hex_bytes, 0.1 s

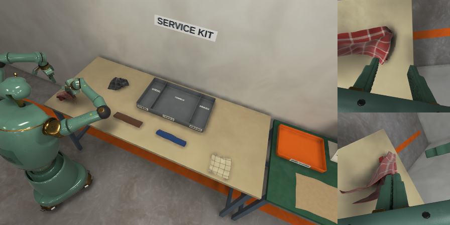R -708 1103 1057, -73 63 28, -45 -74 49, 2. L -852 1098 1154, 3 100 1, -73 1 68, 50. Base. Camera 1287, 5 78 62, 100 -7 0

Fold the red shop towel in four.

8048467BF85E7C08BEFDB82B82780287C79E8CA847800800800
